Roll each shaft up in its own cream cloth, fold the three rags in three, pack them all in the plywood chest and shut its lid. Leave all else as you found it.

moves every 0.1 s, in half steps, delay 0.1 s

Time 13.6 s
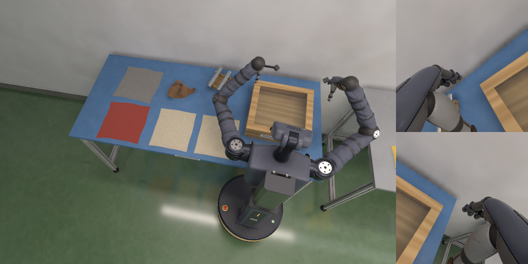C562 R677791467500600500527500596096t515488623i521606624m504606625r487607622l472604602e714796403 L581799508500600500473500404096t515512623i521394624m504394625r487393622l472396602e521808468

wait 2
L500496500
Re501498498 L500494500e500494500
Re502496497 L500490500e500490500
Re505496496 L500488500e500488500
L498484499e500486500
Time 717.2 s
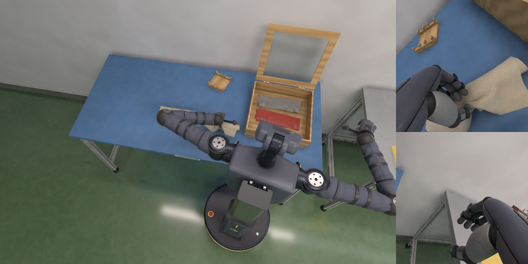C562 R715816419520594528555466576038t515520624i521574625m503573625r487574622l472576609e697777306 L525861454498600492478491403015t515466624i521433625m504438625r488438622l472436609e446781421

Lr500502500
Lt500495499i500502500
L500498500t500502501
L500490500t500505502i500498501m500499501r500501500
L500480503497500500500t500505502r500502500l500501500
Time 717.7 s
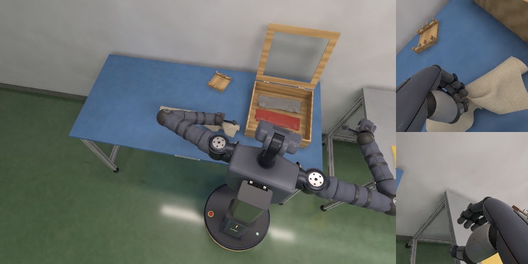C562 R715816419520594528555466576038t515520624i521574625m503573625r487574622l472576609e697777306 L524861454498600492478491403004t516457622i521436625m504442624r488440622l472438609e445780421

L502476507494500501500t499511502i500502500m500496501r500497500l500497500
L504478511i500502501
L500506497503500500500
L498514493503500500500
L498506496
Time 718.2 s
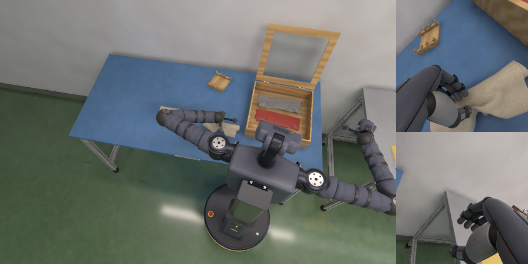C562 R715816419520594528555466576038t515520624i521574625m503573625r487574622l472576609e697777306 L525859455498600490478490403015t515468624i521437626m504438625r488438622l472436609e445780420

hold
hold
L502492504
L502482507497500500500
L503478510
L503478510
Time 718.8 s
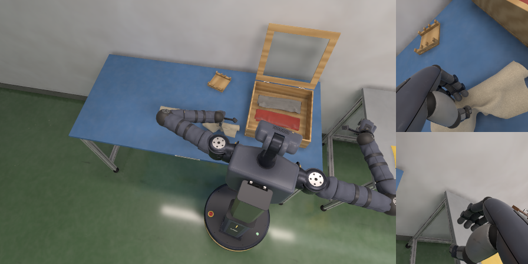C562 R715816419520594528555466576038t515520624i521574625m503573625r487574622l472576609e697777306 L525856456498599489478489403016t515468624i521438626m504438625r488437622l472436609e445779420

L503480510497500500500
L503480510
L502488504
hold
L500500500
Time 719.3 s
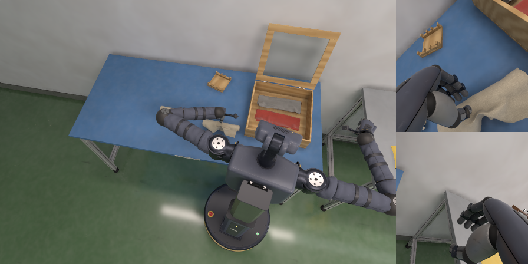C562 R715816419520594528555466576038t515520624i521574625m503573625r487574622l472576609e697777306 L525852458498599488478488403016t515468624i521438626m504438625r488437622l472436609e445779420

hold
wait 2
B496500500
B483500500
B468500500
B457500500
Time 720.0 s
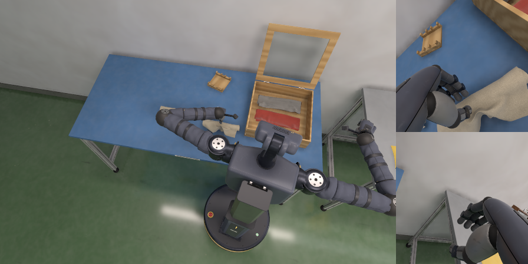C562 R714817416520594527555466576038t515520624i521574625m503573625r487574622l472576609e694777299 L524853455497599487478487403016t515468624i521438626m504438625r488437622l472436609e442779414

B455500500
L498496496 B460500500
B474500500
B490500500
hold
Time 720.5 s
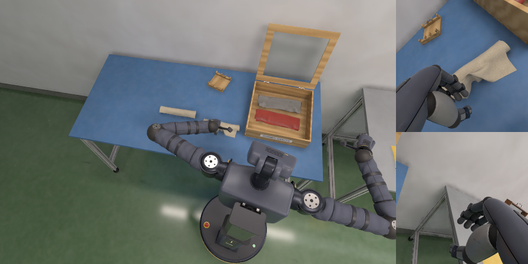C562 R705815395520594529555465576038t515520624i521574625m503573625r487574622l472576609e687777283 L516851435498599489478488403016t515468624i521438626m504438625r488437622l472436609e436779398

hold
hold
hold
hold
hold
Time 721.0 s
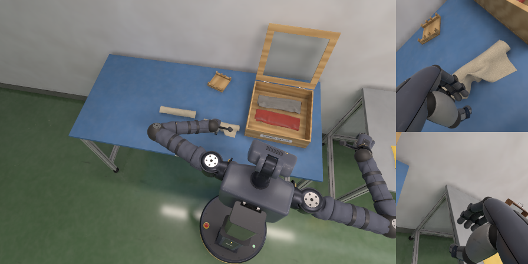C562 R706815397520594528555466576038t515520624i521574625m503573625r487574622l472576609e687777284 L516851436498599488478488403016t515468624i521438626m504438625r488437622l472436609e436779398

hold
hold
hold
Lt501500501i500498500
Lt520496500i501483501m500491503r500497501
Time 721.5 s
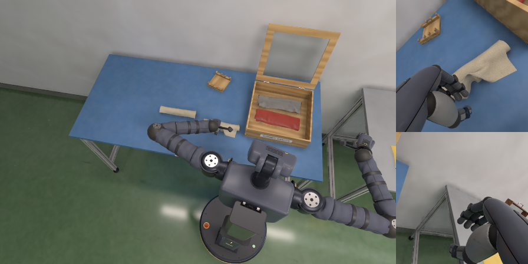C562 R706816397520594528555466576038t515520624i521574625m503573625r487574622l472576609e687777284 L516852436498599488478488403016t515468624i521438626m504438625r488437622l472436609e436779398

Lt542475489i503454496m500473506r499484503l498493500
Lt548457474i505434481m500432494r497454500l493475498
Lt531445460i504439472m500422477r495431483l489459490
Lt502448457i502466478m501446477r496438474l489456481
Lt493468472i501487489l494470482
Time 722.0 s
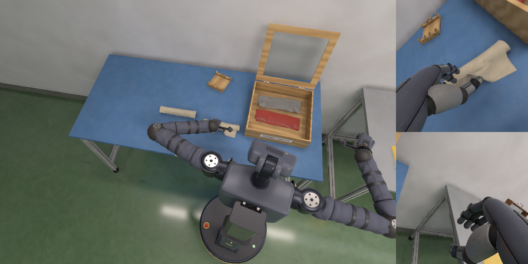C562 R706816397520594528555466576038t515520624i521574625m503573625r487574622l472576609e687777284 L516852436498599488478488403042t568430602i526372612m504374624r485393622l466412608e436779398

Lt488484488i501496496m500493493l499485489
Lt493495497i501496496m500493493r500495495l501492493
L502504501504500498500t495498501i500498498l500495494
L506518505516500495500l500496495
L512530507528500494500t499500501i500500499
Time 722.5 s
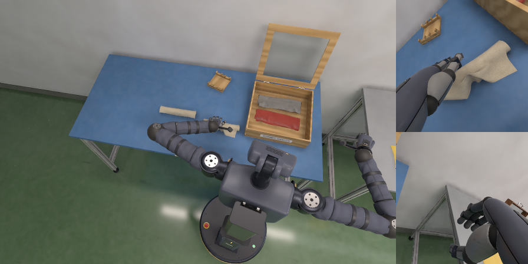C562 R706816397520594528555466576038t515520624i521574625m503573625r487574622l472576609e687777284 L517852437499600491478491403030t556396575i527357598m504347603r482355598l460379587e436779398

L515534507532502495500t499500499l500498498
L517534508533502493500t501500499
L517534508533500490500t500500499i500499499l499498498
L515536509533500490500l499498498
L514538511532502492500
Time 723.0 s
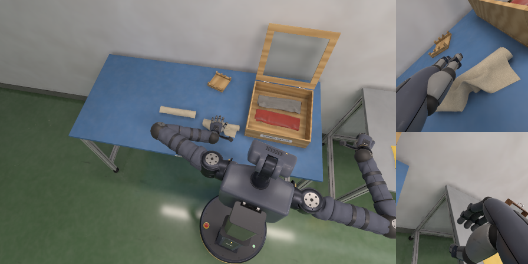C562 R706816397520594528555466576038t515520624i521574625m503573625r487574622l472576609e687777284 L521862440505598521478521405030t556396574i527357597m504347602r482355597l460377585e441786404

L514542511533502493500
L513548513533500493500
L511550511529500492500l500501501
L508552506521500493500
L503548502511500496500
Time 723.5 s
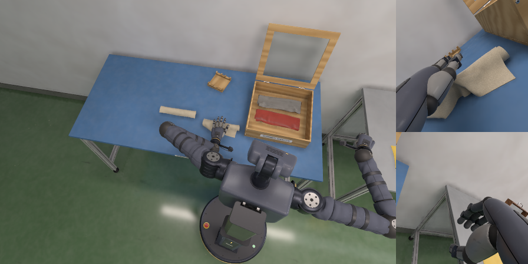C562 R706816397520594528555466576038t515520624i521574625m503573625r487574622l472576609e687777284 L525874444511587548480549415030t555396574i527356597m504347602r482355597l460376584e450799411

L502528501
hold
hold
hold
hold
L500502500
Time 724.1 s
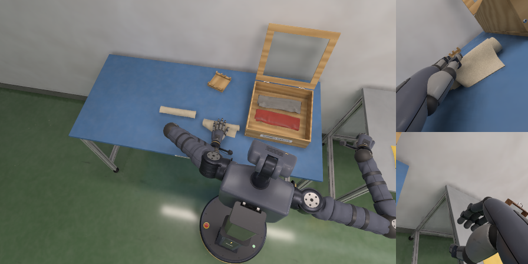C562 R706816397520594528555466576038t515520624i521574625m503573625r487574622l472576609e687777284 L525879444512586550480552417030t555396574i527356597m504347602r482355597l460377585e452801412

L500504500
L500506500
hold
L500504500
L500504500
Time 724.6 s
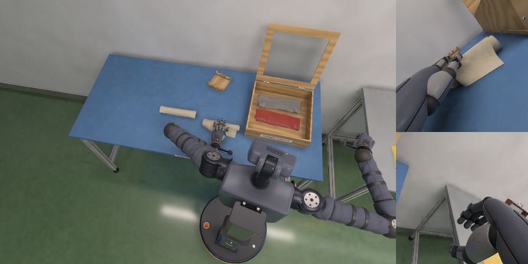C562 R706816397520594528555466576038t515520624i521574625m503573625r487574622l472576609e687777284 L525880444512586550480552417030t555396574i527356597m504347602r482355597l460377585e452802412

L500504500
L498504499
hold
L499502502l501501501
hold
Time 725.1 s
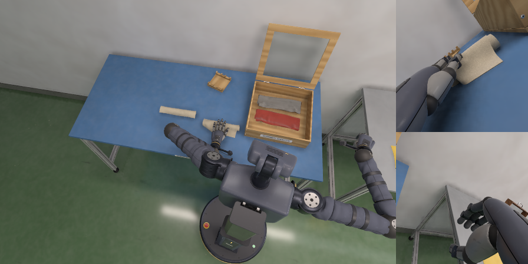C562 R706816397520594528555466576038t515520624i521574625m503573625r487574622l472576609e687777284 L525881444512586550480552417030t555396574i527356597m504347602r482355597l460376584e453802412

hold
Ll500502502
hold
L501502506
L505502514l500502502
L507502521497500500500
L506500522l500502503
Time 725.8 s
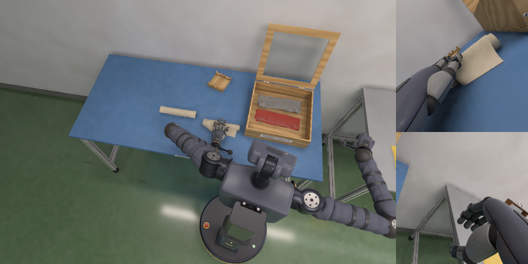C562 R706816397520594528555466576038t515520624i521574625m503573625r487574622l472576609e687777284 L526881447512586550480551417030t555396574i527356597m504347602r482355597l460377585e453802412

L506500522
L506500522
L506502522497500500500t500500501
L506502522
L506504522l500500499
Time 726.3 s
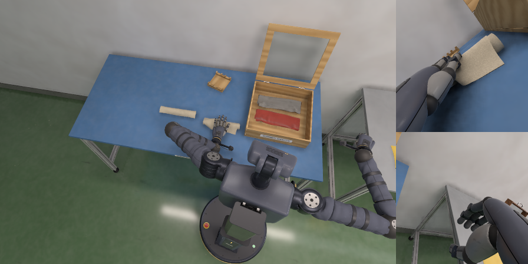C562 R706816397520594528555466576038t515520624i521574625m503573625r487574622l472576609e687777284 L527881453512586549480550416028t555395573i527356597m504347602r482355597l460379587e454801413

L506504522t501502503l500499498
L505504519496502502500
L505504519
L506504522t502503503
L506502522t502503503
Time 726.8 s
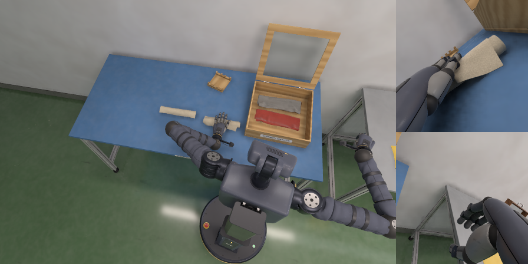C562 R706816397520594528555466576038t515520624i521574625m503573625r487574622l472576609e687777284 L528880459513587548480549415029t554395573i527356597m504347602r482355597l460378585e455800414

L507504521498500503500t503503503
L505506519
L505506519
L506506522498500503500
L506506522
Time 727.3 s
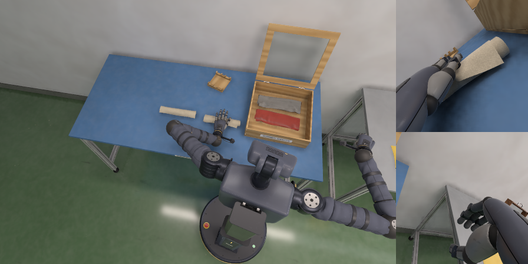C562 R706815397520594528555466576038t515520624i521574625m503573625r487574622l472576609e687777284 L530880464512587547480549415030t556396574i527356597m504347602r482355597l460378585e456800416

L506506522498500503500t502502503
L506508522
L506508522498500503500
L503508515
hold
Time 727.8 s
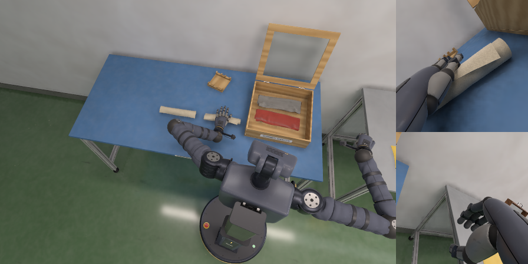C562 R706816397520594528555466576038t515520624i521574625m503573625r487574622l472576609e687777284 L531880470512588546480548414030t556397575i527356597m504347602r482355597l460378585e458799417

hold
Lt501501501
hold
L498508493
L495506486t502501501
L495506481500500503500
L495508481t502501500
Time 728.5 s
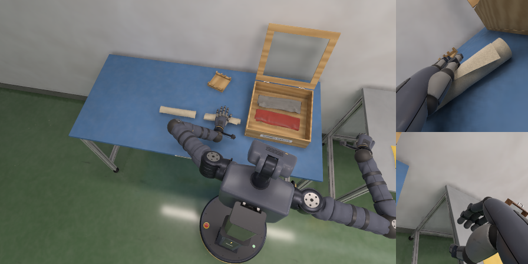C562 R706816397520594528555466576038t515520624i521574625m503573625r487574622l472576609e687777284 L531879468512588546480547414030t557397575i527356597m504347602r482355597l460378585e457800416

L495508481500500503500t500501501
L495506481
L494506482
L495506484500500503500t501501501
L497506488
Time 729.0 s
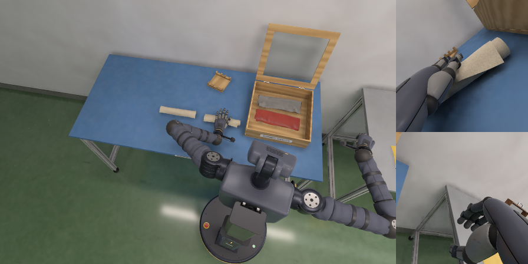C562 R706816397520594528555466576038t515520624i521574625m503573625r487574622l472576609e687777284 L530880464511588546480548415030t556397575i527356597m504347602r482355597l460378585e455800415

hold
L498504499
hold
L498504499502500501500t500501501
L498502499
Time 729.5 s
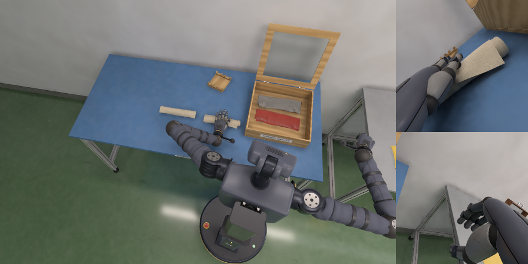C562 R706816397520594528555466576038t515520624i521574625m503573625r487574622l472576609e687777284 L529880462511588547479548415030t556396574i527356597m504347602r482355597l460378585e455800415

L500500500
L500498500499500502500
L500496500t500500501
L500494500t499500501
L500494500t499499500
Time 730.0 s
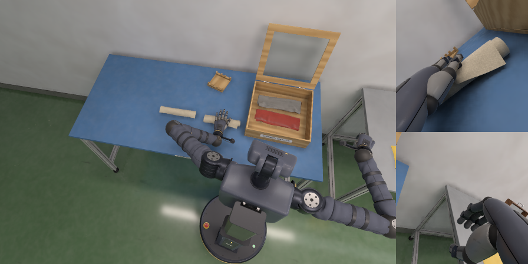C562 R706816397520594528555466576038t515520624i521574625m503573625r487574622l472576609e687777284 L529879462511588547479548415030t556397575i527356597m504347602r482355597l460378585e455800415

L500494500
L500494500t500499499
L500496500
Lt501500499
Lt499500500
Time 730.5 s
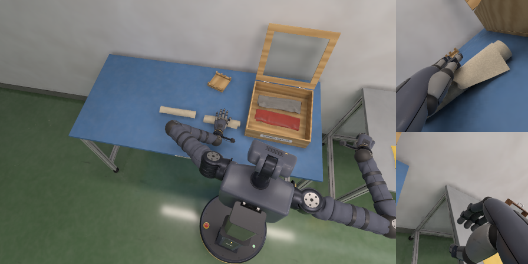C562 R706816397520594528555466576038t515520624i521574625m503573625r487574622l472576609e687777284 L529878462510588547479548415030t556396574i527356597m504347602r482355597l460378585e454799414

Lt501500500
Lt500500501
L498492499
L500480497t499500500
L500474497t500500499
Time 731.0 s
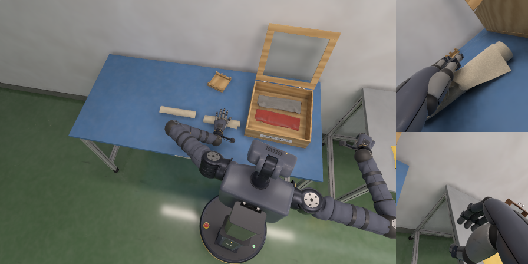C562 R706816397520594528555466576038t515520624i521574625m503573625r487574622l472576609e687777284 L529876462510588547479548415030t556397575i527356597m504347602r482355597l460378585e453799414

L500474497
L500474497t499499500
L500474497t498499500
L500480497
Lt501500500
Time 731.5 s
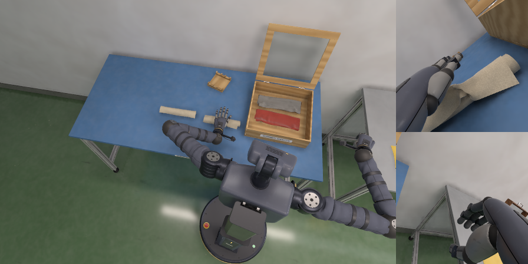C562 R706816397520594528555466576038t515520624i521574625m503573625r487574622l472576609e687777284 L529869461510588547479548415029t555396574i527356597m504347602r482355597l460378585e451796413

Lt501500500
hold
Lt499500500
L499484504490500503500e496480502
L497464510478500506500e486458499
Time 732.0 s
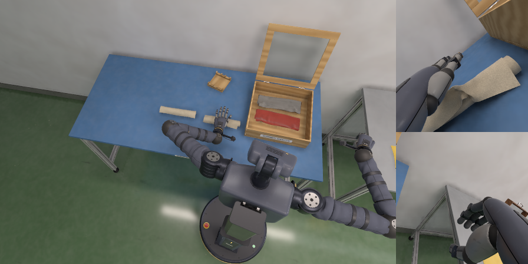C562 R706816397520594528555466576038t515520624i521574625m503573625r487574622l472576609e687777284 L529868462510589544479545413030t555396574i527356597m504347602r482355597l460378585e450794413

L496452515471500508500
L499456514468500508500
L501460516468500508500
L501466516468500508500
L501470516468500508500
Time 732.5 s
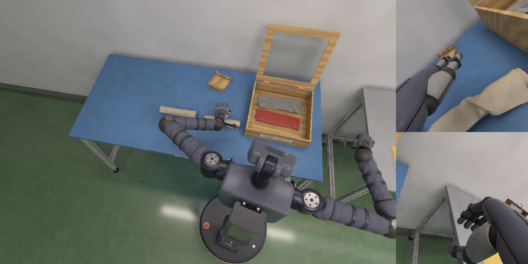C562 R706816397520594528555466576038t515520624i521574625m503573625r487574622l472576609e687777284 L528857465503598517477517404030t556396574i527356597m504347602r482355597l460378585e448783413

L501470516468500508500
L500478510475500506500
hold
hold
hold
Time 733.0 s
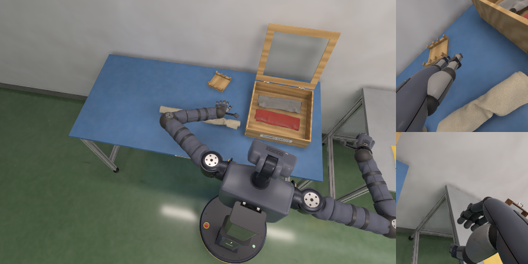C562 R706816397520594528555466576038t515520624i521574625m503573625r487574622l472576609e687777284 L528853466499600500476500403030t556396574i527356597m504347602r482355597l460378585e450780415

hold
Lt501500501i500501501
Lt514511506i499507507m500504503r500501501
Lt523537524i497516515m500512511r501508508l501501502
Lt510567540i495530523m500528518r503519516l504505507
Lt472588545i495530520m500538518r504523517l508512513
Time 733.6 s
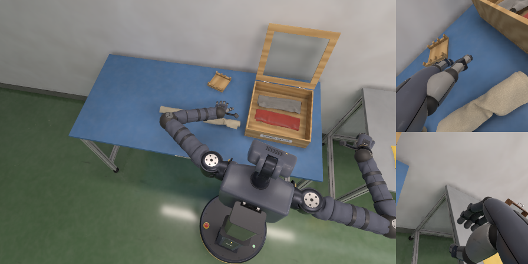C562 R706816397520594528555466576038t515520624i521574625m503573625r487574622l472576609e687777284 L528853466499600500476500403047t577428595i524372612m504360613r484363606l461379587e450780415

Lt440583528i497522512r504528515l509514513
Lt450549511i499511505m500516505l508513510
Lt469524499m500508502r501513505
Lt489510497l502504503
Ll501501501
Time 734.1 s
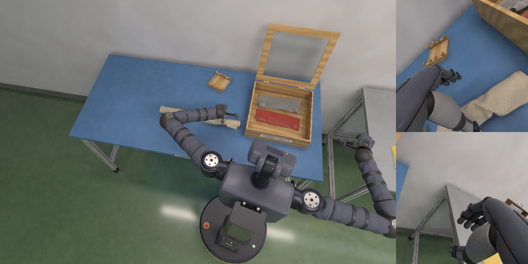C562 R706816397520594528555466576038t515520624i521574625m503573625r487574622l472576609e687777284 L528853466499600500476500403096t517509624i521394624m504392626r488392621l471395602e450780415

L502506501
L502524504
L501542506e513510510
L499548507t499500500e513512510
L501548506e511514509
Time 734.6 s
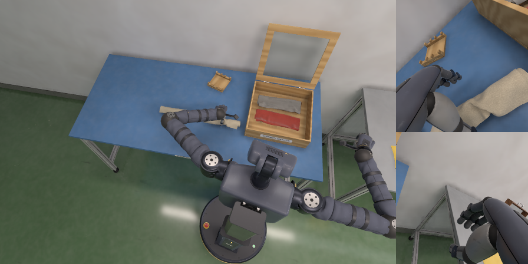C562 R706816397520594528555466576038t515520624i521574625m503573625r487574622l472576609e687777284 L528860468499600500476500403096t516512623i521394624m504393626r488393622l472395602e452782417

L499550502e509516507
L500544500e508514506
L501524498
hold
hold
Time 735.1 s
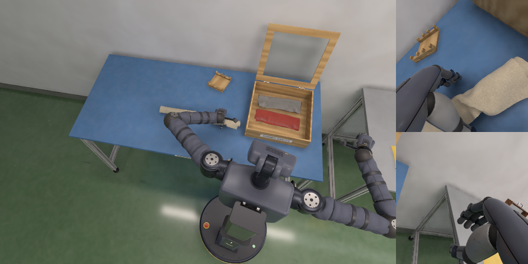C562 R706816397520594528555466576038t515520624i521574625m503573625r487574622l472576609e687778284 L528869468499600500476500403096t515512623i521394624m504393626r488393622l472396602e455785418

hold
Lt500489501i500505501m500506499r500506500l500504502
Lt500483501i500512501m500513499r500512500l500509505
Lt500485501i500513501r500512500
Lt500487500i500511500m499513500r500511500l500506503
Lt500487500i500511500m499513501r500512500l501509503
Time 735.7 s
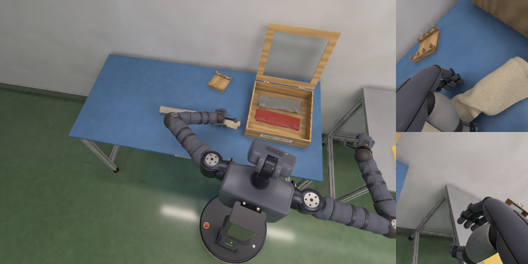C562 R706816397520594528555466576038t515520624i521574625m503573625r487574622l472576609e687778284 L528869468499600500476500403072t515495624i521409626m504407625r488406622l472404607e455785418

Lt500486500i500511500m500513501r500512500l501510502
Lt500487500i500511500m500512500r500512500l500511502
Lt500489500i500511500m500512500r500512500l500513500
Lt500491500i500512500m500513500r500512500l500512500
Lt500491500i500513500m500512500r500512500l500511500
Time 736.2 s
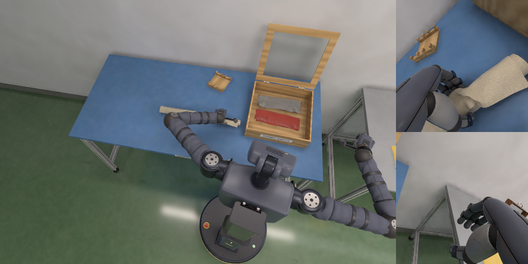C562 R706816397520594528555466576038t515520624i521574625m503573625r487574622l472576609e687778284 L528869468499600500476500403037t515478625i521426626m504427626r488426622l473423609e455785418

Lt500496500i500506500m500501500r500507500l500508500
Lt501491498i500506499m500503499r500507500l500508500
Lt501481495i500511497m500506498r500506500l500507500
Lt502477493i500513496m500508498l500505500
hold
